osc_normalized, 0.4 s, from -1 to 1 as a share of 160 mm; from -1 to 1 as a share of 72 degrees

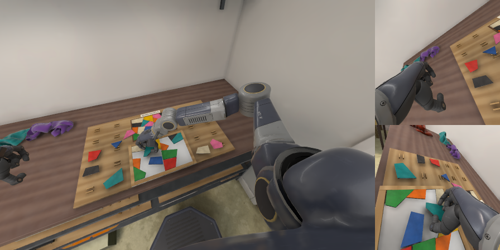R 456 53 869, -16 11 -98, 58 82 0, 17, tips 17 23 107, 17 67 108, 6 44 73, -10 41 64, -21 40 58. L 433 417 1011, 0 0 -100, -98 -19 0, 31, tips 16 -15 107, 16 -78 108, 6 -44 74, -10 -40 66, -21 -39 59. Base. Camera 106 -25 1416, 61 -22 -76, -34 -94 0

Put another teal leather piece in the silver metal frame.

[-0.003, -0.001, -0.030, 0.005, -0.002, 0.001, 0.68, 0.000, 0.000, 0.000, 0.000, 0.000, 0.000, 0.000, 0.000, 0.000, 0.000, 0.000, 0.000, 0.000, 0.000, 0.000, 0.000, 0.000, 0.000, 0.000, 0.000, 0.000, 0.36, 0.000, 0.000, 0.000, 0.000, 0.000, 0.000, 0.000, 0.000, 0.000, 0.000, 0.000, 0.000, 0.000, 0.000, 0.000, 0.000, 0.000, 0.000]
